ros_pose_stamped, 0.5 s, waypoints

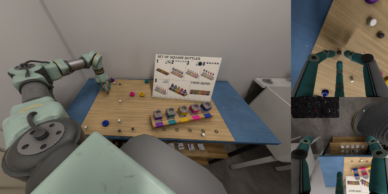R 334 -419 279, 0 0 -100, 0 100 0, 142, tips 0 -82 147, 71 41 147, -71 41 147. L 396 590 52, 0 -1 -100, 100 2 0, 27, tips 0 22 146, 19 -11 146, -19 -11 146. Base. Head 32 47. Camera 91 43 557, 57 37 -73, 54 -84 0
right_pose: {position: {x: 0.3342, y: -0.4189, z: 0.2789}, orientation: {x: -0.001, y: -1.000, z: 0.000, w: 0.001}}
right_gripper: {position: 0.1421}
right_thumb: {thumb_x: 0.0000, thumb_y: -0.0819, thumb_z: 0.1467}
right_index: {index_x: 0.0707, index_y: 0.0408, index_z: 0.1467}
right_middle: {middle_x: -0.0707, middle_y: 0.0408, middle_z: 0.1467}
left_pose: {position: {x: 0.3957, y: 0.5899, z: 0.0517}, orientation: {x: 0.700, y: 0.714, z: -0.001, w: 0.003}}
left_gripper: {position: 0.0274}
left_thumb: {thumb_x: 0.0000, thumb_y: 0.0221, thumb_z: 0.1464}
left_index: {index_x: 0.0187, index_y: -0.0106, index_z: 0.1464}
left_middle: {middle_x: -0.0187, middle_y: -0.0106, middle_z: 0.1465}
base: {forward: 0.0000, left: 0.0000, turn_left: 0.000}
head: {pan: 0.565, tilt: 0.820}

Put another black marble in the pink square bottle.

right_pose: {position: {x: 0.3342, y: -0.4187, z: 0.2789}, orientation: {x: -0.001, y: -1.000, z: 0.000, w: 0.001}}
left_pose: {position: {x: 0.3949, y: 0.5880, z: 0.0252}, orientation: {x: 0.700, y: 0.714, z: 0.000, w: -0.001}}
left_gripper: {position: 0.0271}
left_thumb: {thumb_x: 0.0000, thumb_y: 0.0222, thumb_z: 0.1464}
left_index: {index_x: 0.0180, index_y: -0.0103, index_z: 0.1464}
left_middle: {middle_x: -0.0187, middle_y: -0.0107, middle_z: 0.1464}
